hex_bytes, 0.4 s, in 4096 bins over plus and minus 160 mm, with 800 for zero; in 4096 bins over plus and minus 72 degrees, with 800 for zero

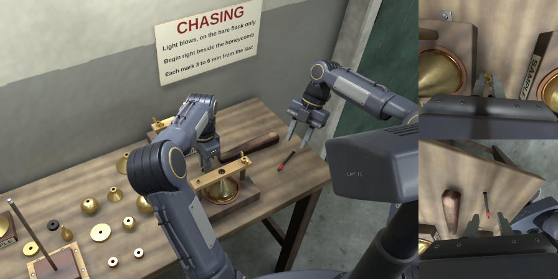R 274 793 772, -26 91 -32, 78 0 -63, 40. L -6 836 703, 4 100 -8, -51 9 86, 15. Base. Camera 869, 1 72 70, 100 -1 0

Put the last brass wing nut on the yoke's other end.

800800800800800800A388117B84597E17F26C1FF2800800800
